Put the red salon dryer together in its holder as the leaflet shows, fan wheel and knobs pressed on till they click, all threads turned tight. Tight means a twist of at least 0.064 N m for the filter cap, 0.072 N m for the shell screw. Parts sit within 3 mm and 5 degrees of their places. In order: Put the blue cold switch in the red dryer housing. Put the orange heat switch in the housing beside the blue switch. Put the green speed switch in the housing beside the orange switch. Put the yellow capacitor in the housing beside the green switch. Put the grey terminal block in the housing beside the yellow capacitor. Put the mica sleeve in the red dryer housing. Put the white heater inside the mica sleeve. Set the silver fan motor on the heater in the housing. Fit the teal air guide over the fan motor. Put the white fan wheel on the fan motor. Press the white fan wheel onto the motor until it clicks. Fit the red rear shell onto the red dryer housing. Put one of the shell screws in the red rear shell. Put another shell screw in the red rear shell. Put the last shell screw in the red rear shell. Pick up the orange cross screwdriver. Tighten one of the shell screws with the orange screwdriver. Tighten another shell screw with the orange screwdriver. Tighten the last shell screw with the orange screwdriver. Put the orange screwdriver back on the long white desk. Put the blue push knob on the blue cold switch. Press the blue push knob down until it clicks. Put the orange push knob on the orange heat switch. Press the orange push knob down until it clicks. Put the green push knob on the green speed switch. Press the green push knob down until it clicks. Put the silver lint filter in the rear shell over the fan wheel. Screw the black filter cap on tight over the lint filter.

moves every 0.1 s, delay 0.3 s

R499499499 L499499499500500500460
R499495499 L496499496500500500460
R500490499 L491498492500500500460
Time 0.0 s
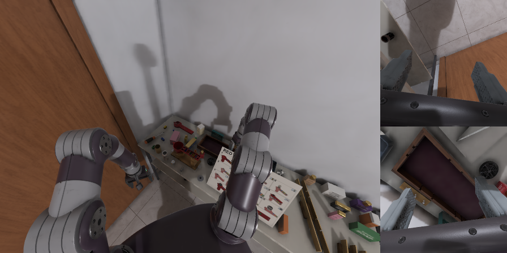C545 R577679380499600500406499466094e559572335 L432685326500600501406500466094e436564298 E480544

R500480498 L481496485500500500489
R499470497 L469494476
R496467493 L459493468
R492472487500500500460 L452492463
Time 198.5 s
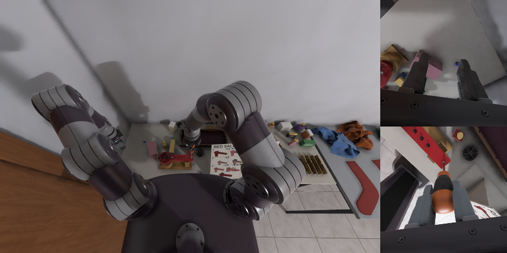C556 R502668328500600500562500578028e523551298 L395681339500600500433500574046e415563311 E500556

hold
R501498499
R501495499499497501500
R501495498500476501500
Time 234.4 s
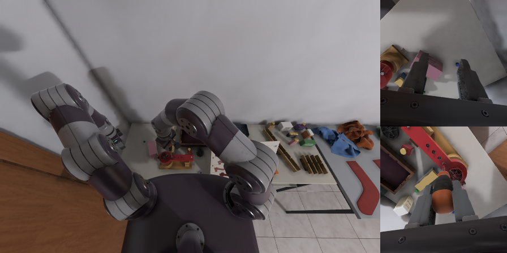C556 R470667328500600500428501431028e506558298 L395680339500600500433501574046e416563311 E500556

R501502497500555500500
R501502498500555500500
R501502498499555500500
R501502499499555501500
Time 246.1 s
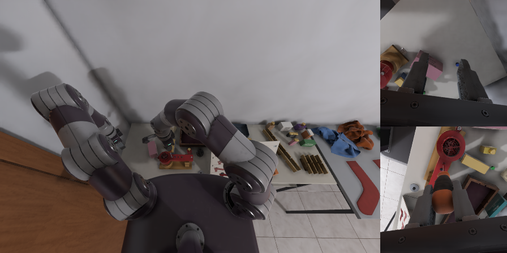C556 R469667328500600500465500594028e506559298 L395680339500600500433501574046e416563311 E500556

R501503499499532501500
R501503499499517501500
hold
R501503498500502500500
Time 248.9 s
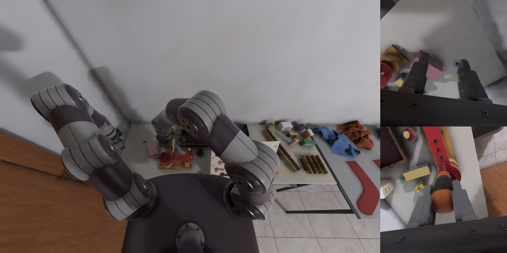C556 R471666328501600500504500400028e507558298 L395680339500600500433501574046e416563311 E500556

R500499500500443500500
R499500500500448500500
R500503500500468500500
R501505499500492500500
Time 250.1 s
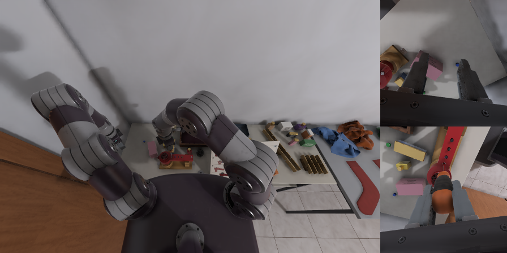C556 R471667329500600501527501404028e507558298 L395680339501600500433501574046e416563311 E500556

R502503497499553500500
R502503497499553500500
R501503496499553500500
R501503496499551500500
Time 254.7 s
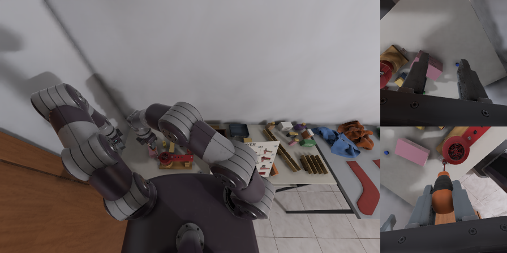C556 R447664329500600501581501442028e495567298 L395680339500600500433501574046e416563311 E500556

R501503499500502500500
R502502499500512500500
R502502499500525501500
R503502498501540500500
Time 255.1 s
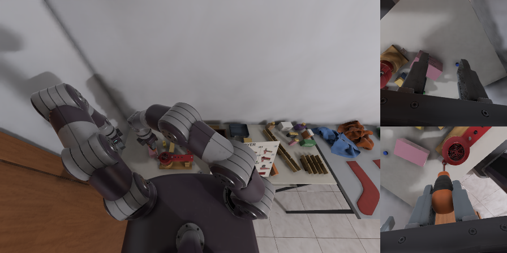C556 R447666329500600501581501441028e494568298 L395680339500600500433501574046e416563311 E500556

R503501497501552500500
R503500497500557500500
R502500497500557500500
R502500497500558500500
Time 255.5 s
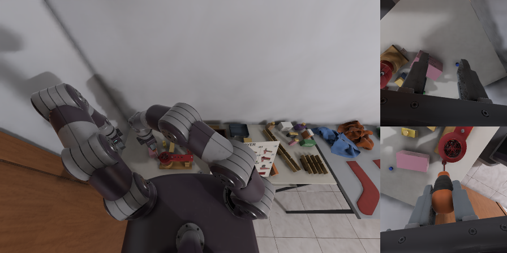C556 R447666329499600501545501411028e494568298 L395680339500600500433501574046e416563311 E500556

R502500496500558500500
R501500496500557499500
R501500497499557499500
R501501497499558500500
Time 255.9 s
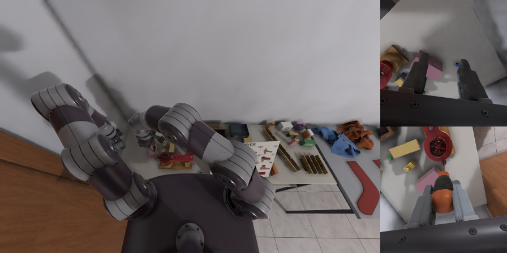C556 R447666328500600501450501414028e494567297 L395680339501600500433501574046e416563311 E500556

R500501497500557500500
R500501498499557499500
R500501498499558500500
R500501498499558500500
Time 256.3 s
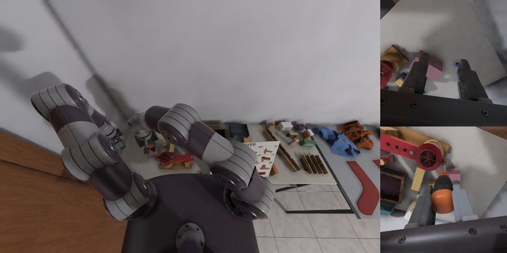C556 R447667327500600501404500473028e494568297 L395680339500600500433501574046e416563311 E500556

R500501499499558500500
R500501499499558500500
R500501499499558500500
R500501500499557500500
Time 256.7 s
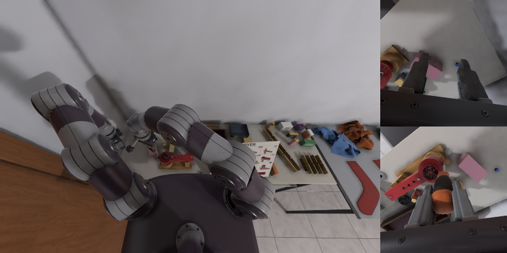C556 R445667327500600500418500557028e493569297 L395680339500600500433501574046e416563311 E500556

R501501500499555500500
R501501500500546500500
R501501499500533500500
R501501499500518500500
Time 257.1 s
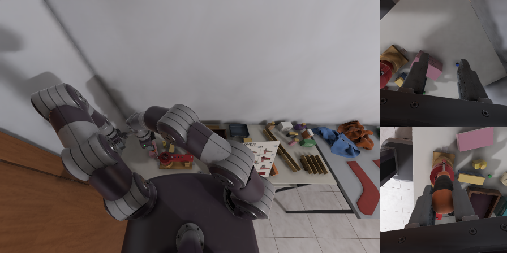C556 R445667328500600500502500600028e493569298 L395680339500600500433501574046e416563311 E500556

hold
hold
R501497498
R501495498499496501500
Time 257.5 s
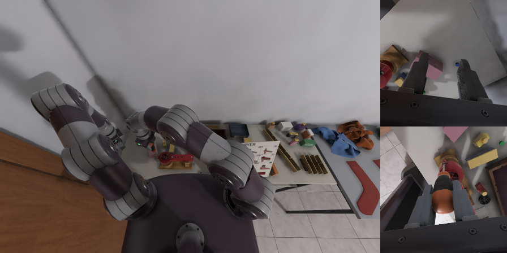C556 R445667329500600500533500594028e493569298 L395680339500600500433501574046e416563311 E500556

R501495498499475500500
R502497497500454500500
R502498496500445500500
R502498496500444500500
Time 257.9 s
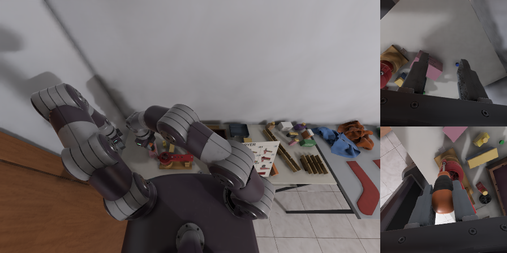C556 R445666328500600499526501597028e493569298 L395680339501600500433501574046e416563311 E500556

R502499497500443500500
R502499498500444500500
R503499498500444500500
R504499498500443500500
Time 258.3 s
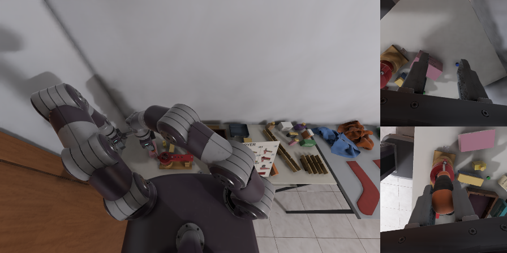C556 R445665327500600499446501584028e494568297 L395680339500600500433501574046e416563311 E500556

R504499499500443499500
R503499499500443499500
R503499500500443499500
R503499500500443500500
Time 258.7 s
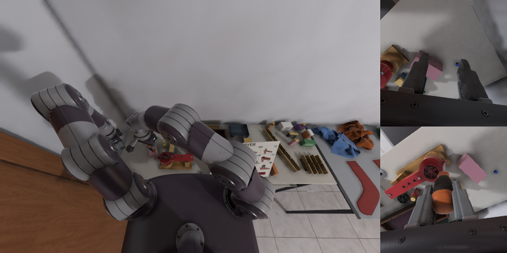C556 R446665327500600500401500513028e494568297 L395680339500600500433501574046e416563311 E500556

R503499501500444500500
R503498501500444499500
R502498501500443499500
R501499501500443500500
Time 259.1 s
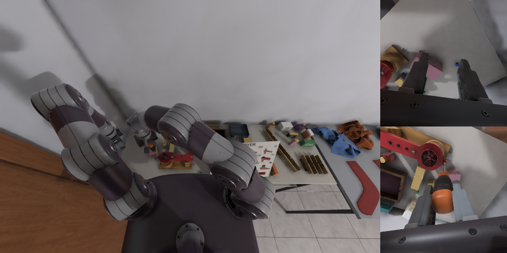C556 R447665327501600500426501433028e494567297 L395680339501600500433501574046e416563311 E500556

R501499501500444500500
R500499501500443500500
R500499501500443500500
R500499501500443500500
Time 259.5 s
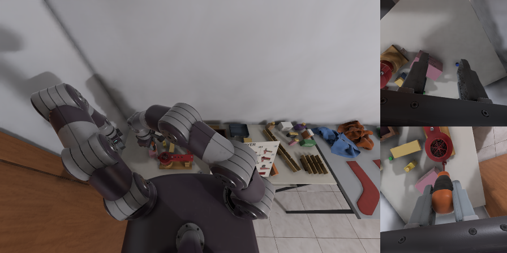C556 R447665328501600501515500401028e494567297 L395680339500600500433501574046e416563311 E500556

R499499501501443500500
R499499500501447500500
R500502499500468500500
R501505499500492500500
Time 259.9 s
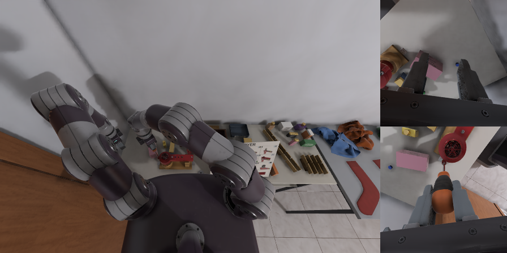C556 R447665329500600500579500439028e494568298 L395680339500600500433501574046e416563311 E500556

R502503499500521501500
R503501498500544501500
R503501498500554500500
R503501498500555500500
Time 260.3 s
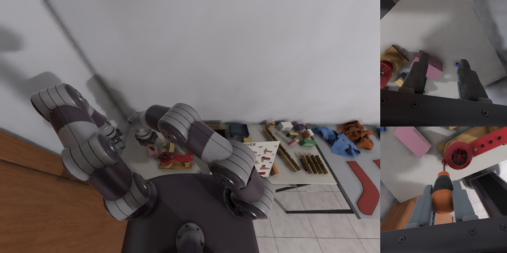C556 R446667329499600500595501469028e494568298 L395680339500600500433501574046e416563311 E500556

R503501497500555500500
R503501497500556500500
R502501497501555500500
R502501497500555500500
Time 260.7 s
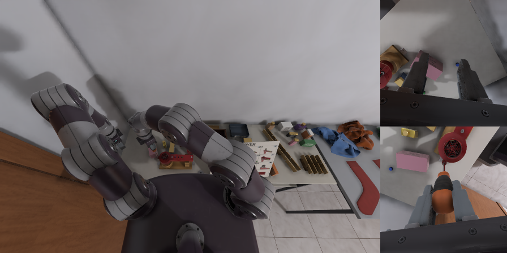C556 R447667329500600500535501406028e494568298 L395680339501600500433501574046e416563311 E500556

R502501497500555500500
R501501496500556500500
R501501496500556500500
R501501497500555500500
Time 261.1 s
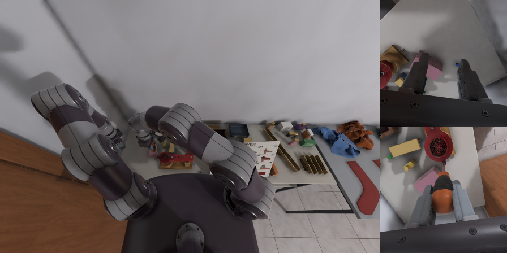C556 R447667328500600500464500407028e494568298 L395680339500600500433501574046e416563311 E500556

R500501497500555500500
R500501497499556500500
R500501498499555500500
R500501498499555500500
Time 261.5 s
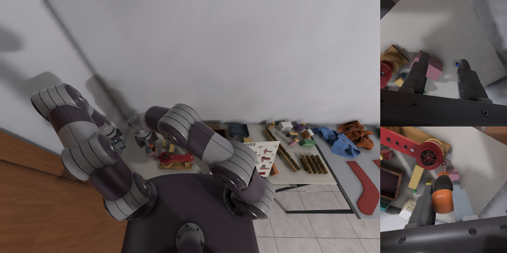C556 R446667327500600501403500475028e494568297 L395680339500600500433501574046e416563311 E500556

R500501498499555500500
R500501498499556500500
R500501499499555500500
R501501500499555500500
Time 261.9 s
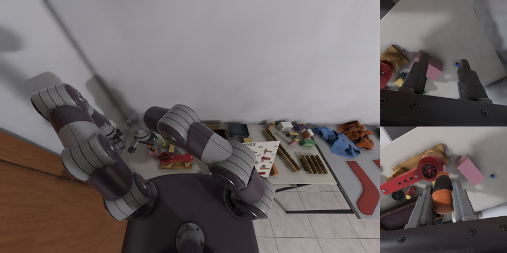C556 R445667327500600500411500545028e493569297 L395680339500600500433501574046e416563311 E500556

R501502500500556500500
R501502499500554500500
R501502499500543501500
R502501499499532501500
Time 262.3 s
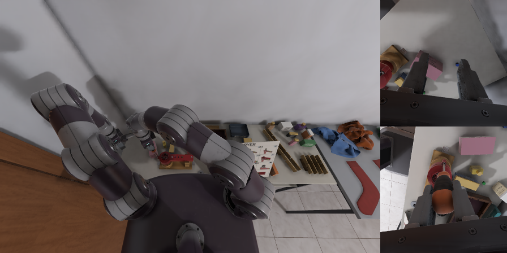C556 R445667328500600499474500597028e493569298 L395680339500600500433501574046e416563311 E500556

R502501499499518500500
hold
hold
R501498498
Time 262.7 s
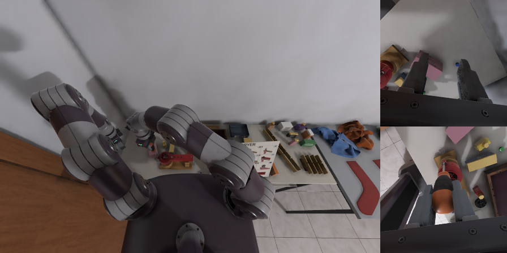C556 R445667329499600500531501595028e493569298 L395680339500600500433501574046e416563311 E500556

R501495498500497500500
R501495497500476500500
R502497496500454500500
R502499496500446500500
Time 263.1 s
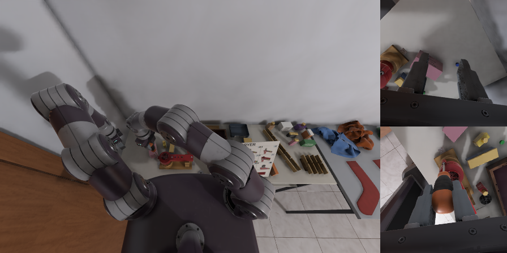C556 R445666328500600500531500595028e493569298 L395680339501600500433501574046e416563311 E500556

R502499497500444500500
R502498497500443499500
R503498497500444499500
R503499498499443500500
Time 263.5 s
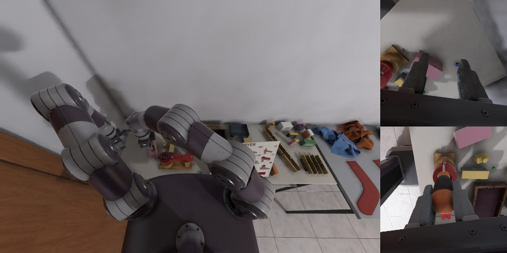C556 R445666327500600499465500594028e493568297 L395680339500600500433501574046e416563311 E500556

R503499499499443500500
R504499499500443500500
R504499499500444500500
R503499500500443499500
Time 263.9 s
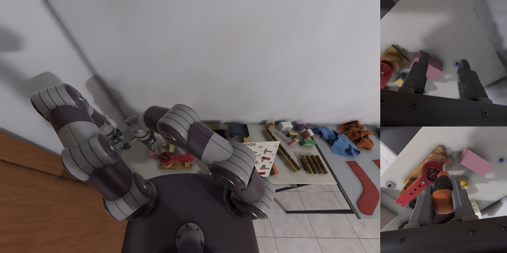C556 R446666327501600499406501533028e494568297 L395680339501600500433501574046e416563311 E500556

R503499500500444499500
R503499500500443500500
R503499501500443500500
R502499501501444500500
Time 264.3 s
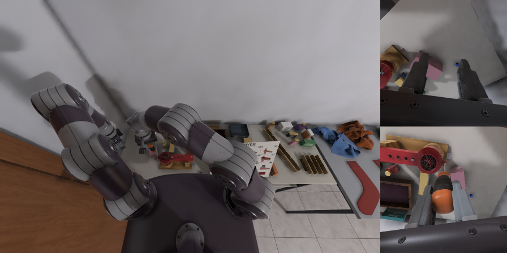C556 R447666327501600500414501450028e494568297 L395680339500600500433501574046e416563311 E500556

R501499501501444500500
R501498501500443500500
R500498502500443500500
R500499502500443500500
